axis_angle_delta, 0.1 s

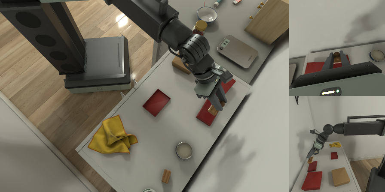R 637 -693 127, 52 -44 -73, -65 -76 -1, 25. Camera 334 -849 706, 4 34 -94, 100 -9 1

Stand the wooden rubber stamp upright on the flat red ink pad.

position: 0.0 0.0 -2.7; rotation: -0.70 -0.71 -0.02 0.2; gripper: 2.4
